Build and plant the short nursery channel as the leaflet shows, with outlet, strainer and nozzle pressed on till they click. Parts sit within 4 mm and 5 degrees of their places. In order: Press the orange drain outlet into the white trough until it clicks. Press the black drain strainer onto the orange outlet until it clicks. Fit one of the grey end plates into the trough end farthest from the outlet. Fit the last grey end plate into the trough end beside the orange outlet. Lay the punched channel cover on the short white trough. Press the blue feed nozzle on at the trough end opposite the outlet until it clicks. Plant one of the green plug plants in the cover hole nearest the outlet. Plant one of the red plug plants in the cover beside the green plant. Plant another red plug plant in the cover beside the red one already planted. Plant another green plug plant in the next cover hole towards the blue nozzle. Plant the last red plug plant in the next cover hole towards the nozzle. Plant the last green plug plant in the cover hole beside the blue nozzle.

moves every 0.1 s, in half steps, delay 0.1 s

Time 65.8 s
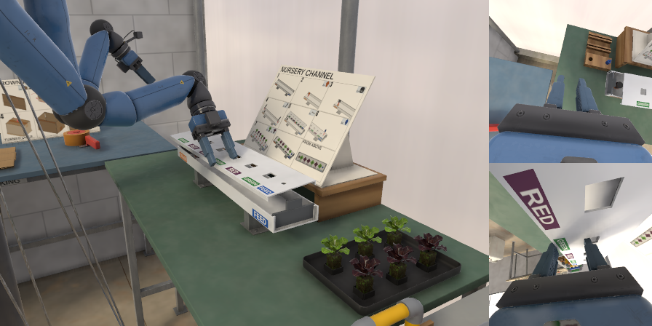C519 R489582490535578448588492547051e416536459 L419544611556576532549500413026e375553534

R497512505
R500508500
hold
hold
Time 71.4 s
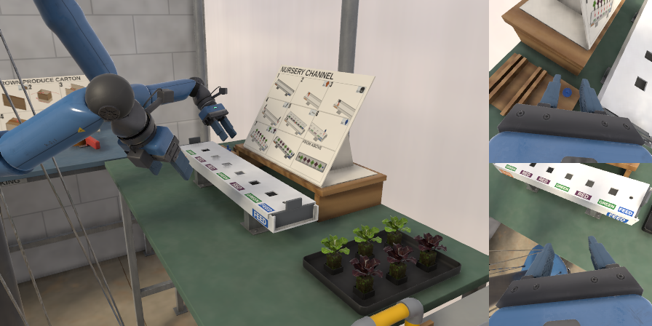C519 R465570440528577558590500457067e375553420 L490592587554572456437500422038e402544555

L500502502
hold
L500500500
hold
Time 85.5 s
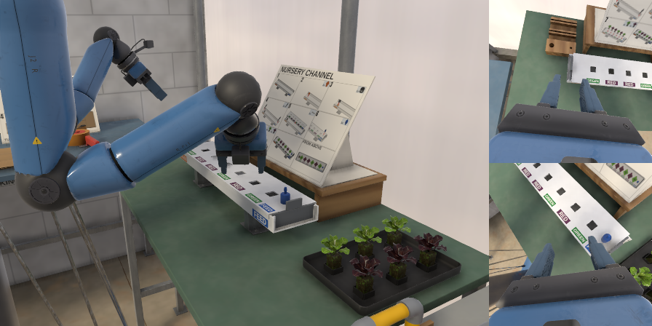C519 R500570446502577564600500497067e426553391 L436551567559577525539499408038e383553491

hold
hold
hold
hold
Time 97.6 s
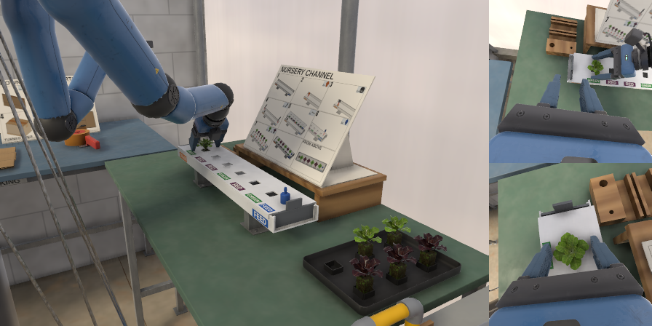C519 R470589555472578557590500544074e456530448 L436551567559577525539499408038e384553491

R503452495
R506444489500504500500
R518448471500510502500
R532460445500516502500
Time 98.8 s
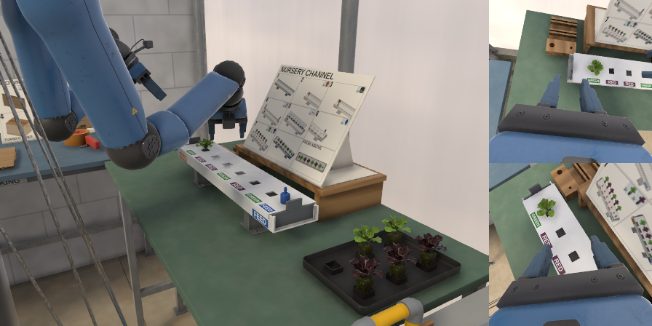C519 R493572516496578563600500506074e450549414 L436551567559577525539499408038e384553491

R555502407500526500500
R555502407500526500500
R556502409500528500500
R556504409498528500500
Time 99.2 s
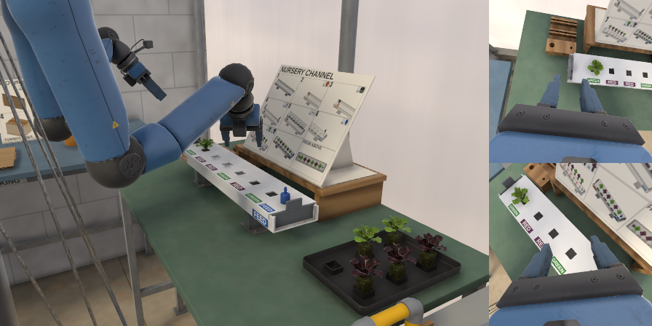C519 R505572495509577563599500485074e445552403 L436551567559577525539499408038e384553491

R556506409498526500500
R556506409500526500500
R556506409500528498500
R555506407500528498500
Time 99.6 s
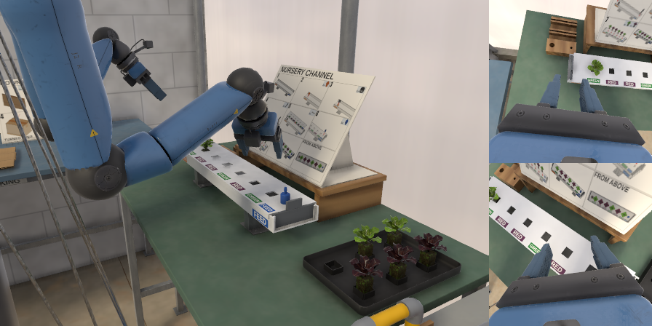C519 R517573474522577560594501465074e441553396 L436551567559577525539499408038e384553491

R555506407500528500500
R553508407498526500500
R553510407498526500500
R555510407500528500500
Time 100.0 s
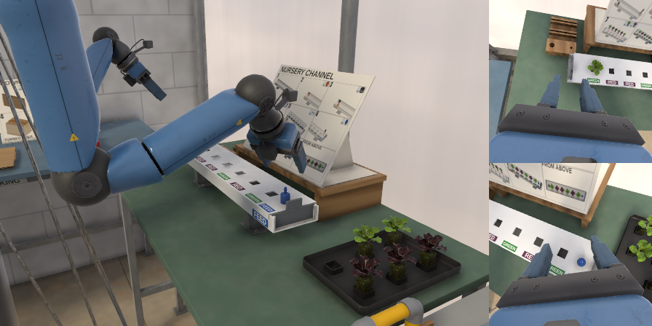C519 R528574453533578554585501447074e438553394 L436551567559577525539499408038e384553491

R555510407500528498500
R555512407498528498500
R555514407498528500500
R553514407500526500500
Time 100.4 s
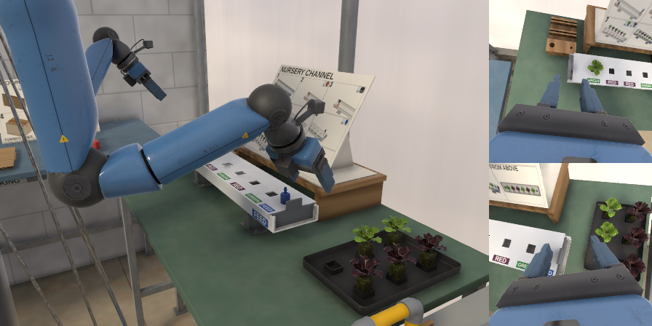C519 R540577432544577545571500430074e439553393 L436551567559577525539499408038e384553491

R553516407500526500500
R553520407498526500500
R550526412498526500500
R547532418498524498500
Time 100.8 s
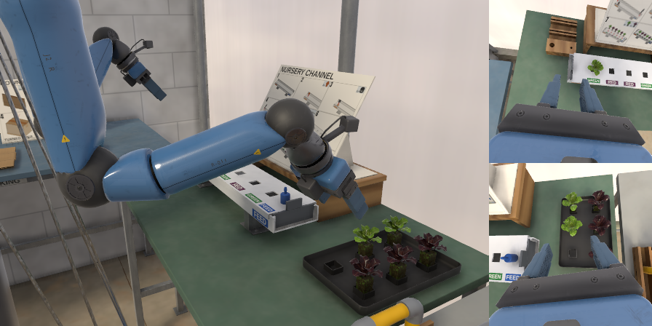C519 R551581412552578536556501417074e444553392 L436551567559577525539499408038e384553491

R534536439498518498500
R519536465500510500500
R508532485500506500500
R503522495
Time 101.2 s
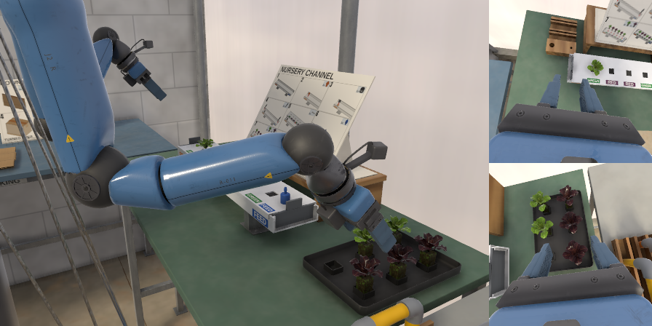C519 R558588400556578530546501411074e446552391 L436551567559577525539499408038e384553491

R500512502
R498506502
hold
R500500500
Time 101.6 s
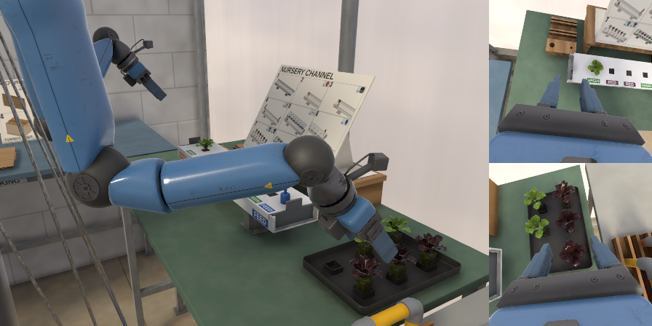C519 R558591400556578529546500411074e445553391 L436551567559577525539499408038e384553491

hold
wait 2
R500516502
R500534502
R498544502
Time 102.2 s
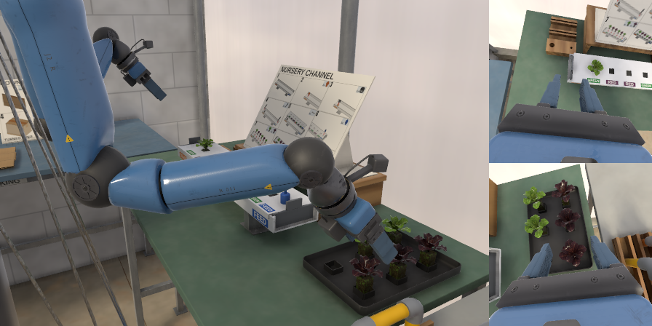C519 R558594400556578529546500411074e445553391 L436551567559577525539499408038e384553491

R498546500
R500536498
R500524498
R500514500
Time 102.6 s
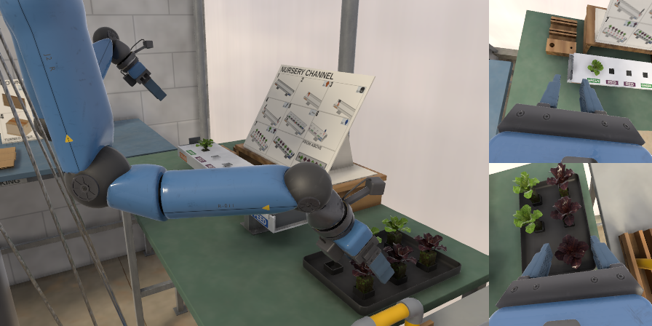C519 R558603400556578529546500411074e445553391 L436551567559577525539499408038e384553491

R500508500
hold
hold
R500498500500500500497
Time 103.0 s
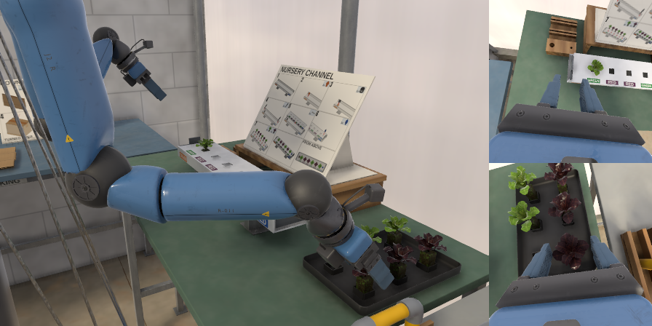C519 R558604400556578529546500411074e445553391 L436551567559577525539499408038e384553491

hold
R500500500500500500496
hold
R500500500500500500497
hold
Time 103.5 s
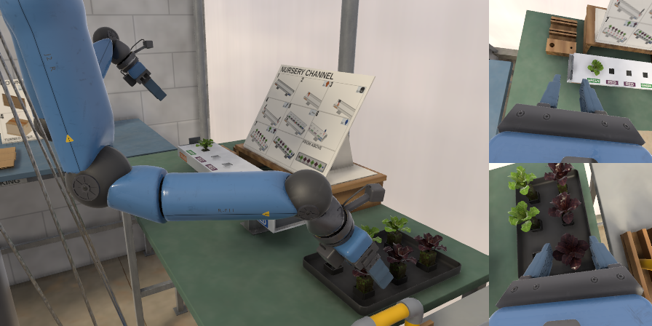C519 R558604400556578529546500411068e446553391 L436551567559577525539499408038e384553491

hold
hold
R498500500500500500497
R498500500500500500496
R500496500
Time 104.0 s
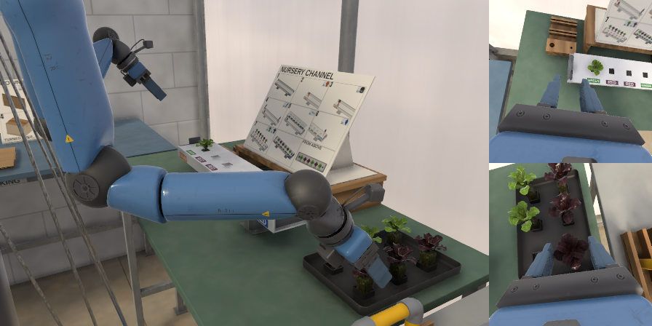C519 R558604400556578529546500411065e445553391 L436551567559577525539499408038e384553491

R500476500
R500454502
R496438515500496500497
R491430534500490500496
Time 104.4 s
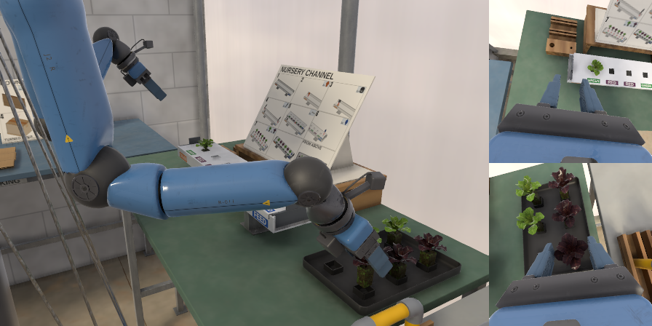C519 R557595402556578530547500412063e445553391 L436551567559577525539499408038e384553491

R485436561500482500500
R478448584500476500500
R474458597500472500500
R468464602500470500500
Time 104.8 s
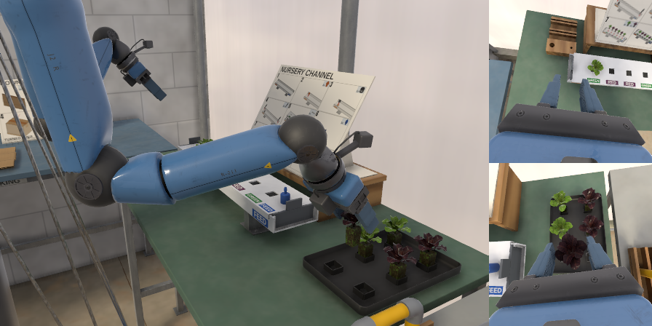C519 R553583419550578538561500421061e445553393 L436551567559577525539499408038e384553491

R466468602500470500500
R464472602502470500500
R460474601502468500500
R456478599500468502500
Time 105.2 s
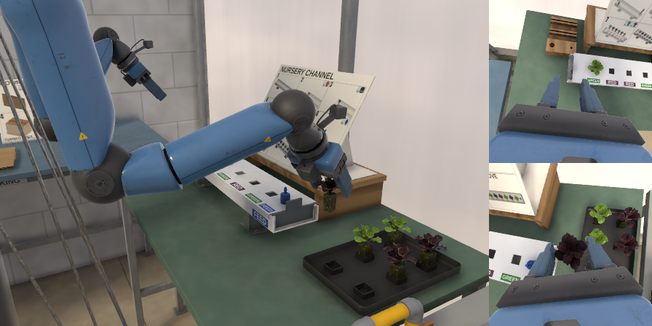C519 R545577442540578549578499437061e447552395 L436551567559577525539499408038e384553491

R456478599500468502500
R456478597502468500500
R451482596502468500500
R449482596500468500500
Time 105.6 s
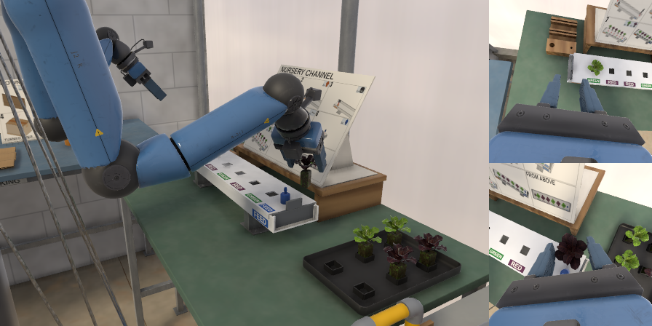C519 R535573464527578557590500457061e450552399 L436551567559577525539499408038e384553491

R445484595500468500500
R443486595502468500500
R441486591502468502500
R440486590500468502500
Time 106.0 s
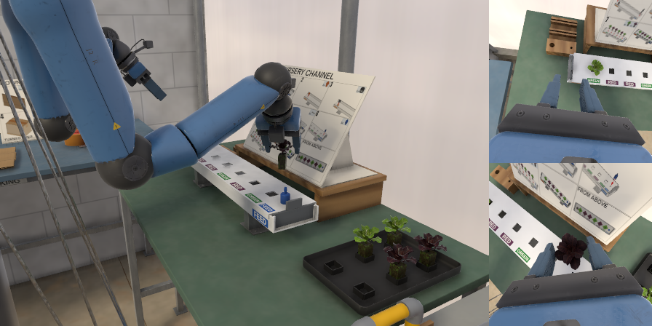C519 R523569485512578562598500481061e454550406 L436551567559577525539499408038e384553491

R438488588500468500500
R436490588500468500500
R434492586500470500500
R431494583502468500500
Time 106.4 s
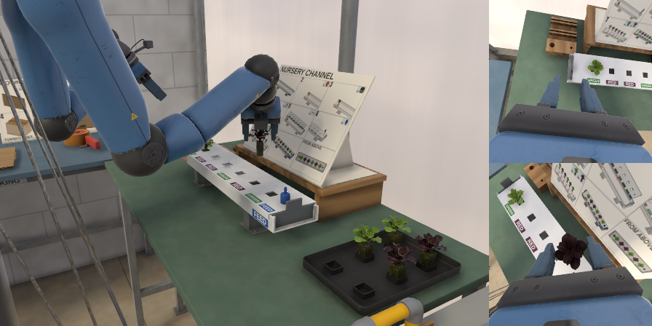C519 R509567505497578562600500505061e457547415 L436551567559577525539499408038e384553491

R429496581502468502500
R427498581500470502500
R427502579500470500500
R426508575500470500500
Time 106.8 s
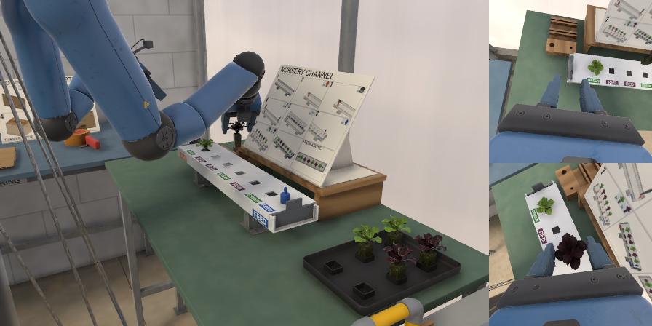C519 R493567523482578560596500529061e458543426 L436551567559577525539499408038e384553491

R431518567500472500500
R440530557502476500500
R461538536502484500500
R482540515500492500500
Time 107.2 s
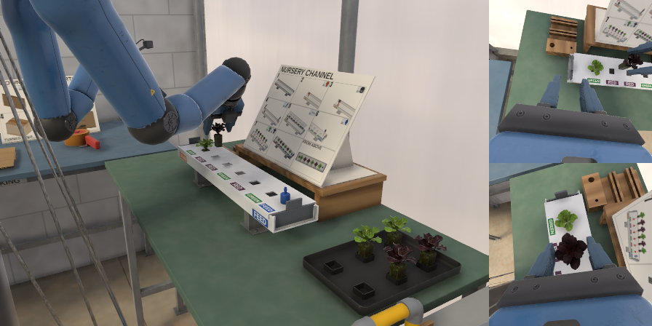C519 R480574536472578556589500545061e458539434 L436551567559577525539499408038e384553491

R494530503
R500518498
R502508498
R502504500
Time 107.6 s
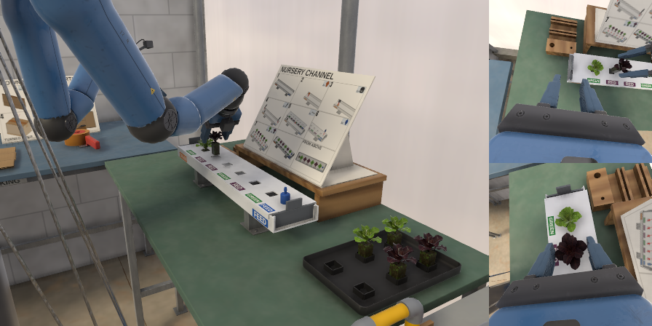C519 R479578536471578555589500546061e457539434 L436551567559577525539499408038e384553491

hold
hold
hold
R498512500500502500500
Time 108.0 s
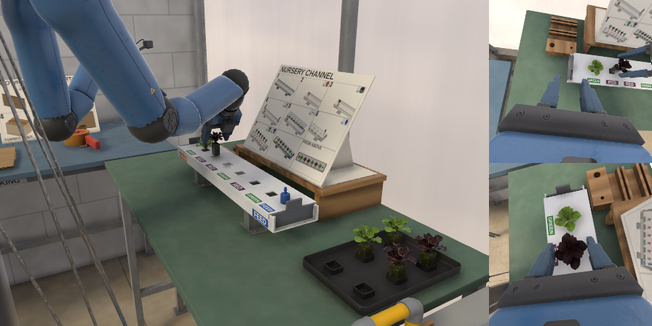C519 R479579537471578555589500546061e458539434 L436551567559577525539499408038e384553491

R498526500502504500500
R498534498
R500536500
R500532500
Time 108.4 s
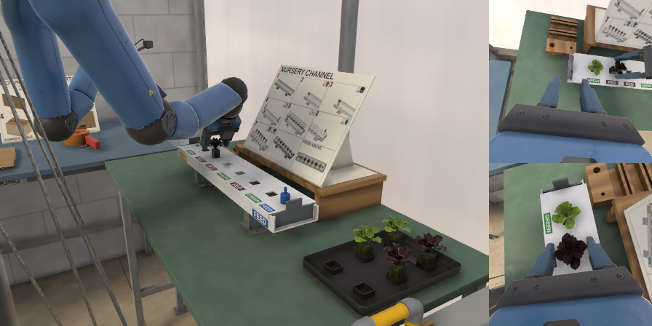C519 R479586537472577557589500545061e457540434 L436551567559577525539499408038e384553491

R500522500
R500514498
R500508498
hold
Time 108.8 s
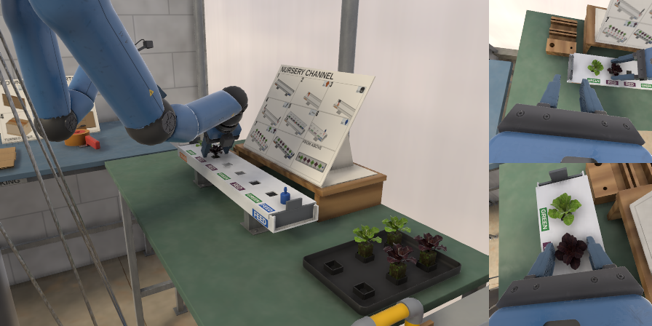C519 R479589537472577557589500545061e457540433 L436551567559577525539499408038e384553491

hold
hold
R500502500498500500514
hold
hold
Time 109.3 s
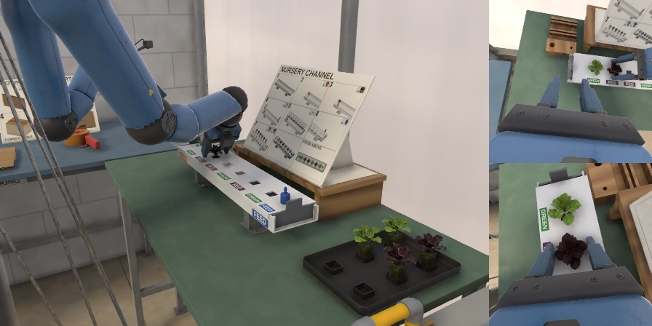C519 R479589537472578556589500545061e457540434 L436551567559577525539499408038e384553491

hold
hold
hold
R500496500
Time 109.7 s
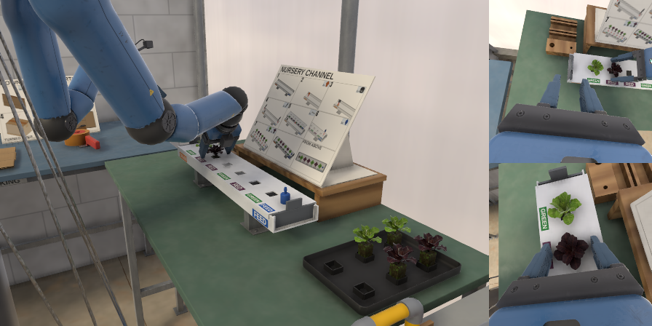C519 R479590537472578556589500545075e457540434 L436551567559577525539499408038e384553491

R500476500
R502456498
R505446491500502500500
R514446482500506500500
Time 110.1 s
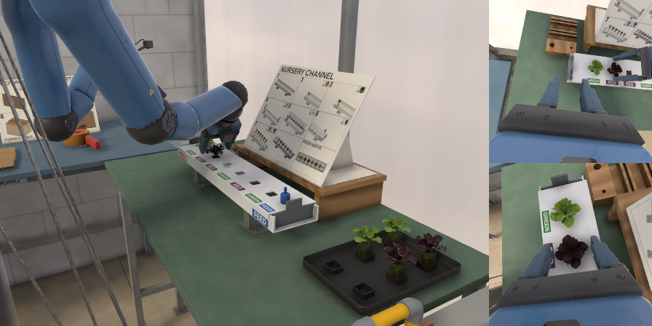C519 R480583536472578556590500544075e457540433 L436551567559577525539499408038e384553491

R532456459500516500500
R551470436500524500500
R563480422500528502500
R569488419500530502500
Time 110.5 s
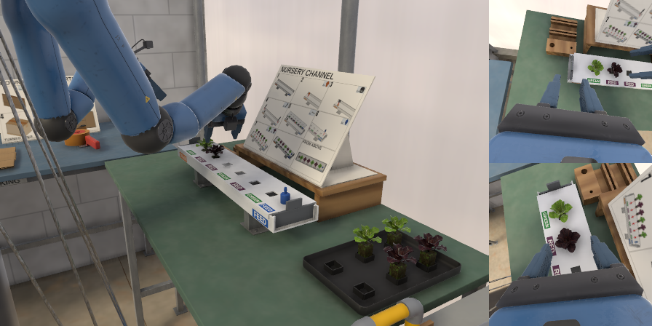C519 R488574526480578560595500532075e456545424 L436551567559577525539499408038e384553491

R569494417500532500500
R567496418500530500500
R567498418498530500500
R569500417498532500500
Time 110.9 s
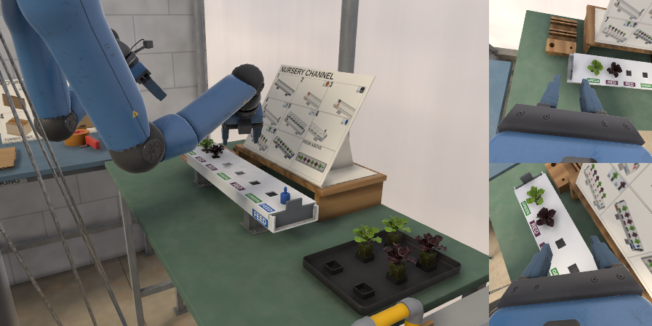C519 R503573507494577563600500509075e453549412 L436551567559577525539499408038e384553491

R569502417500532498500
R571502415500530498500
R571502415500530500500
R569504415500532500500
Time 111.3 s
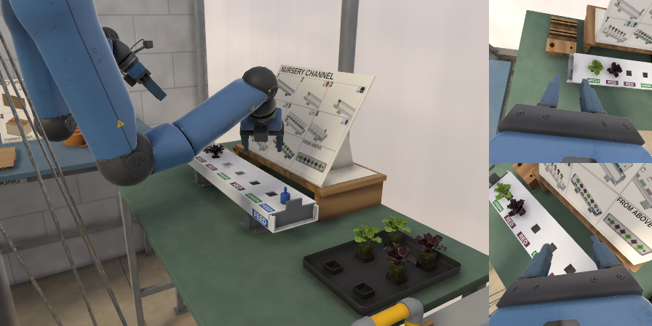C519 R518573488510578562599500485075e451551404 L436551567559577525539499408038e384553491

R569506415498532500500
R567506416498530500500
R569506415500530500500
R569506415500532498500
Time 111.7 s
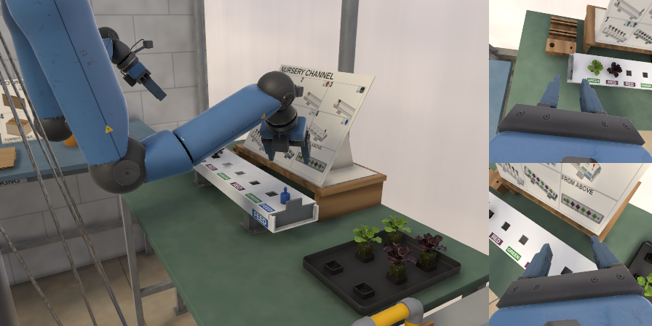C519 R533574468524578558592501462075e451551400 L436551567559577525539499408038e384553491

R568508413498532498500
R568510413498532500500
R568510413500530500500
R566510414500530500500
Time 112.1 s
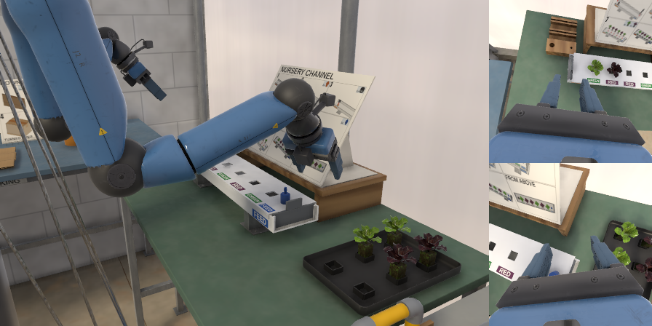C519 R548576449537578551580500441075e453551397 L436551567559577525539499408038e384553491

R566512414500532500500
R566516414498532500500
R566518414498532498500
R564520414500530498500
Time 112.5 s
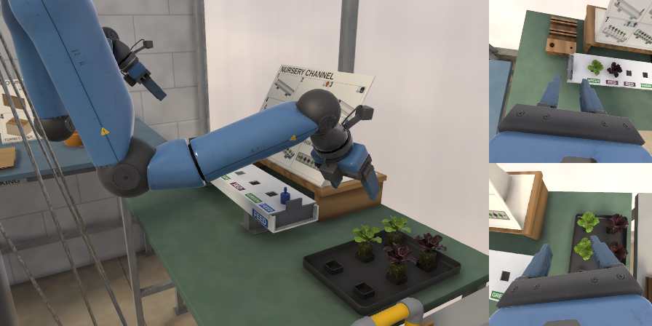C519 R563579429548578540564501423075e458550395 L436551567559577525539499408038e384553491

R561526420500528500500
R554532429498526500500
R536536452498518500500
R517536475500508500500
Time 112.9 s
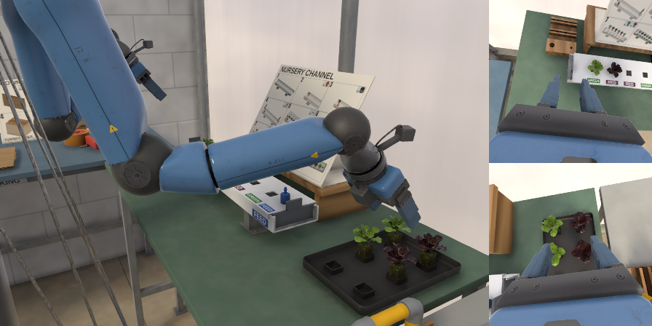C519 R575586412555578530547501412075e464548393 L436551567559577525539499408038e384553491

R507526491500504498500
R502516498
R498508500
R498504500
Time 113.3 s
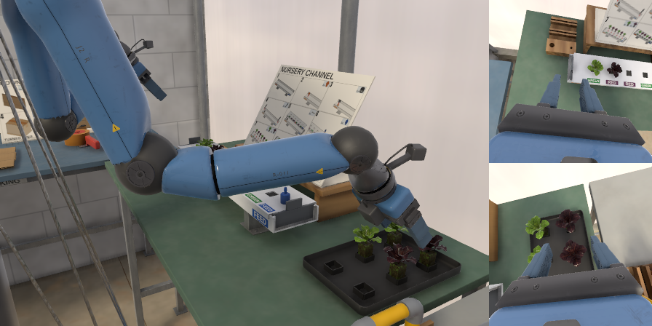C519 R577591410556578528545500411075e464548393 L436551567559577525539499408038e384553491

hold
hold
hold
R498516500500498500500
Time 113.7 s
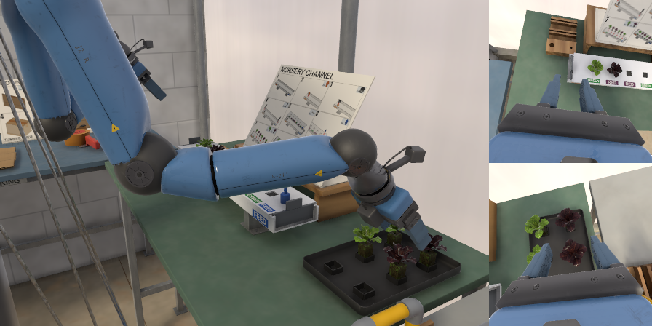C519 R577592410556578528545500411075e464548393 L436551567559577525539499408038e384553491

R498534500
R500544500
R500544500
R500534500
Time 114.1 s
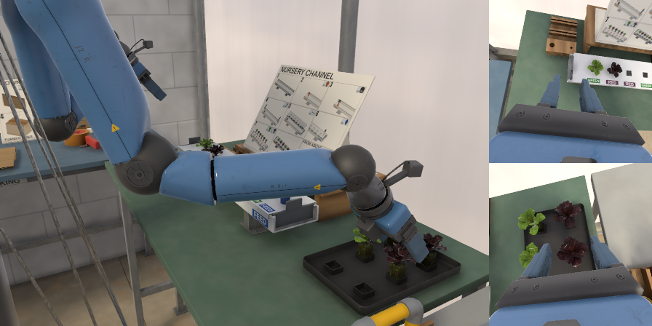C519 R576600410556578529546500411075e464548393 L436551567559577525539499408038e384553491

R500522500
R500514500
R498508500
hold
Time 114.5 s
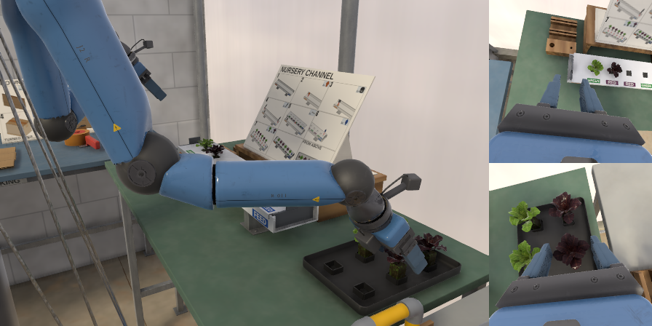C519 R576604410556578529546500411075e464548393 L436551567559577525539499408038e384553491

hold
R500500500500500500497
R500500500500500500496
hold
hold
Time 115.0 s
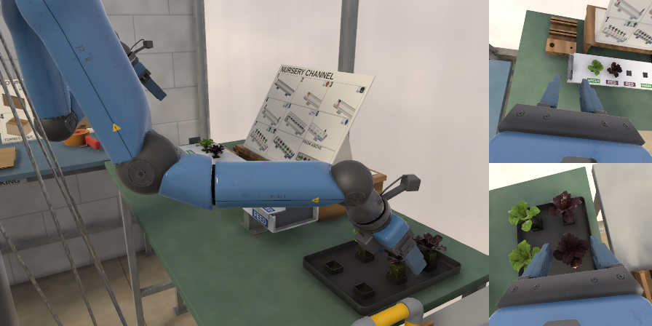C519 R576604410556578529546500411071e464548393 L436551567559577525539499408038e384553491

R500500500500500500497
hold
hold
R500500498500500500497
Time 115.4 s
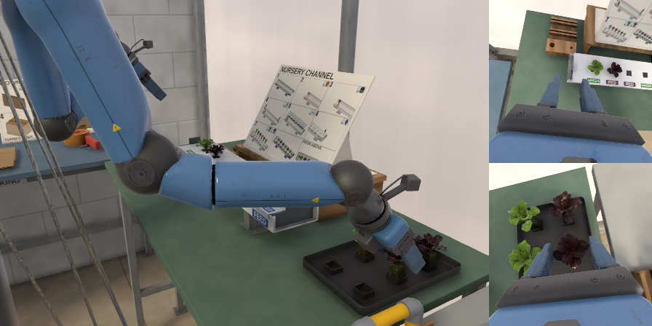C519 R576604410556578529546500411068e464548393 L436551567559577525539499408038e384553491

hold
R500500500
R500496500
R500478500500500500497
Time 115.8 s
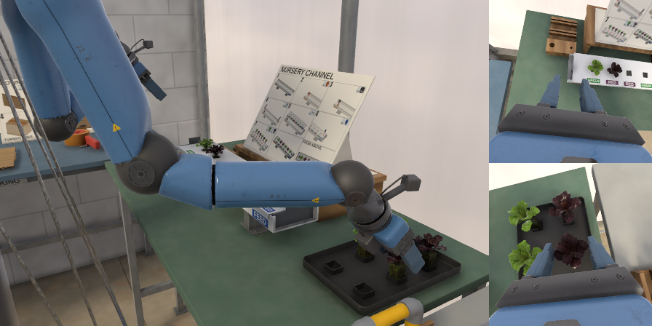C519 R576604410556578529546500411065e464548393 L436551567559577525539499408038e384553491

R498454500500498500496
R495428507
R490412514500494500500
R475416534500486500500
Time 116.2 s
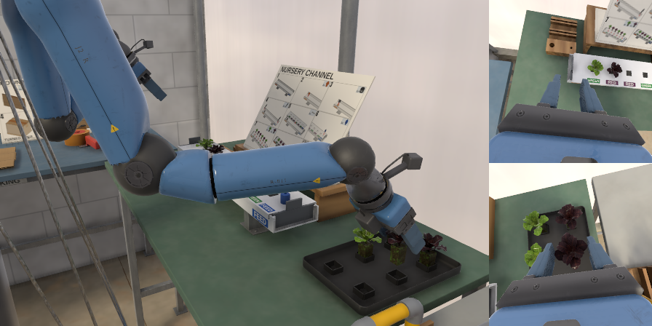C519 R575590412555578530548500412062e463548393 L436551567559577525539499408038e384553491

R459426552500478500500
R447442568500472500497
R442454577500470500496
R437464580500468502500
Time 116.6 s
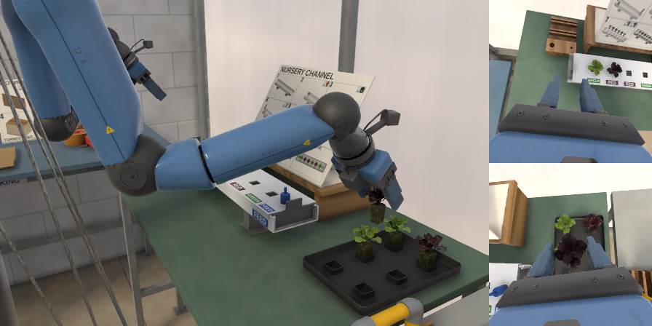C519 R565576426549578540564500423060e459550395 L436551567559577525539499408038e384553491

R435472582500466502500
R433478584502464500500
R433482584502464500500
R431484585500464500500
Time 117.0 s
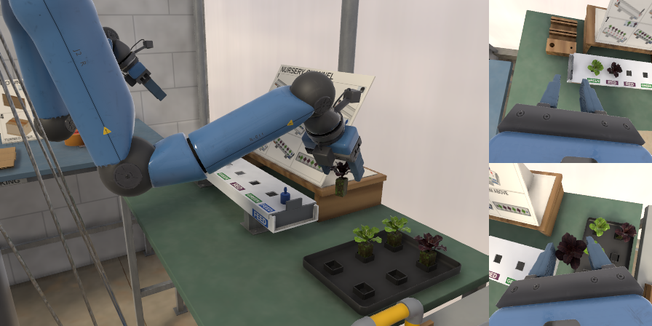C519 R550571444536578551582500442059e455551397 L436551567559577525539499408038e384553491

R431486583500464500500
R431488583500464502500
R431490583500466502500
R431492583502466500500
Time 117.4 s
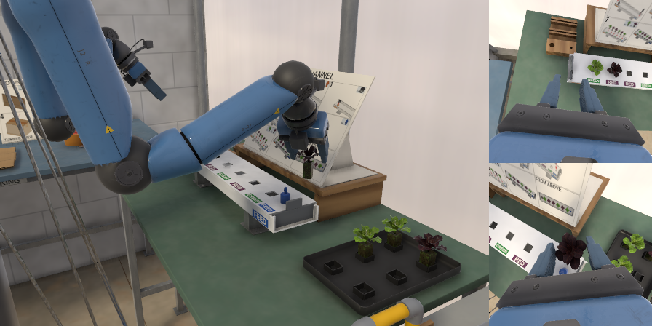C519 R535568463521578558594500466059e454551400 L436551567559577525539499408038e384553491

R431494583502464500500
R431496583500464502500
R431498581500464502500
R431500579500466500500
